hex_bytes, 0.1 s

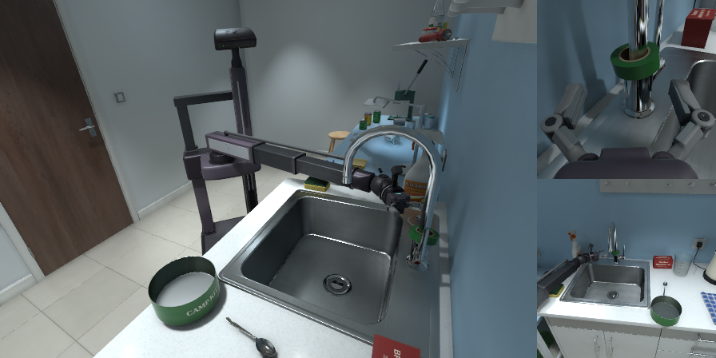R 355 422 603, 3 -7 -100, -100 0 -3, 70. Camera 525, -4 43 90, 100 8 0

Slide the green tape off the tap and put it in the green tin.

7F280782D8037F77D3009
